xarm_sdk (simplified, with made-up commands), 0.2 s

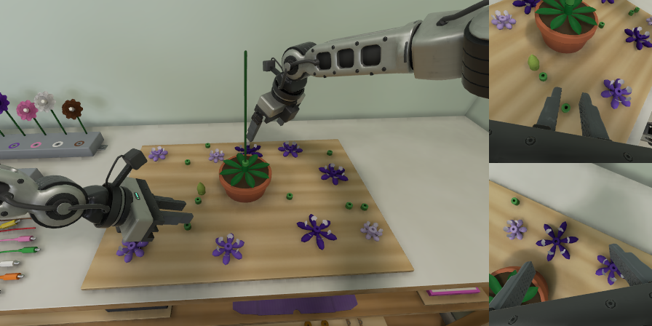R 633 -177 106, 32 19 -93, 50 -87 0, 105. L 429 51 68, 28 -69 -67, -93 -38 0, 26. Base. Head -11 42. Camera 122 -16 460, 73 -14 -67, -19 -98 0
right.set_servo_cartesian([632.9, -177.1, 106.1, -179.7, -22.2, 29.8])
right.set_gripper_position(810)
left.set_servo_cartesian([429.5, 51.3, 68.1, -180.0, -47.8, -67.9])
left.set_gripper_position(205)
base.move(0.0, 0.0, 0.0)
head.move(-11.1, 42.0)

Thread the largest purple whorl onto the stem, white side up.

right.set_servo_cartesian([639.1, -158.0, 94.5, -179.9, -18.4, 24.5])
left.set_servo_cartesian([429.3, 51.2, 68.1, -180.0, -47.8, -67.9])
base.move(0.0, 0.1, 0.0)
